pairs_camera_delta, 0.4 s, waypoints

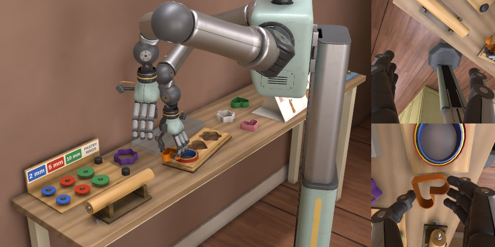R -54 105 2048, 0 90 43, 87 20 -44, 53, tips 0 -39 145, 23 32 146, 0 31 147, -23 26 146. L -114 2 1663, 1 90 43, 19 -42 88, 126, tips 0 76 145, 23 -74 147, 0 -74 147, -23 -74 147. Base. Camera 1879, 0 -90 -43

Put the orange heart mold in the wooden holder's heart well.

R: position x=+16 y=-12 z=+25 rotation rx=+0.1 ry=+24.3 rz=+11.6 grip=-15 thumb thumb_x=+0 thumb_y=+7 thumb_z=-1 index index_x=+0 index_y=-6 index_z=-1 middle middle_x=+0 middle_y=-4 middle_z=-1 ring ring_x=+0 ring_y=+1 ring_z=+0 | L: position x=+0 y=+0 z=+0 | base forward=+0 left=+0 turn_left=+0.0
